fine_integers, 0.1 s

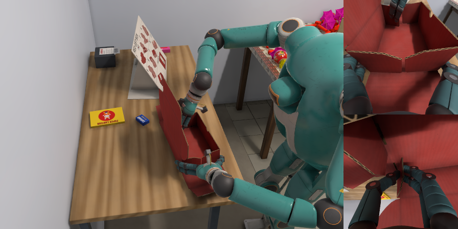R 524 -117 46, 42 0 -91, -2 100 -1, 0, tips 0 -7 146, 12 9 148, -12 6 146. L 469 79 30, 15 -88 -45, -99 -14 -4, 126, tips 0 90 135, 12 -85 139, -12 -78 143. Base. Camera 674 890 915, -10 -78 -62, -99 13 0
52397,-11691,4635,-259,27063,-31,0,0,-744,14564,1152,926,14791,-1152,625,14605,46857,7866,3004,16645,-14779,10678,12610,0,8982,13492,1151,-8503,13856,-1151,-7838,14276,0,0,0

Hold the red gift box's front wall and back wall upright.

52164,-11451,4120,-416,27196,9,0,0,641,14013,1152,-1236,13623,-1151,423,14507,46922,7498,2890,16682,-14619,10532,12610,0,7292,14281,1151,-8080,14076,-1152,-5944,14961,8,-9,0
